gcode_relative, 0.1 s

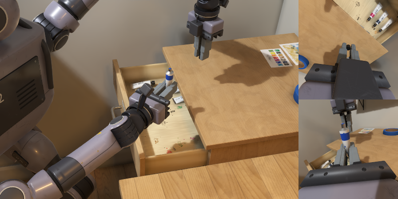R 424 301 838, 4 100 2, 100 -4 1, 13. L 433 470 854, 1 -1 -100, -95 31 -1, 13. Camera 842 -492 1552, -40 65 -65, 85 53 2

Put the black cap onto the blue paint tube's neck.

T1 G91 G1 X0.0 Y0.0 Z0.0 A0.0 B0.0 C0.0 S8.4
T2 G91 G1 X-1.8 Y-18.1 Z15.6 A-0.1 B-0.1 C3.7 S8.8
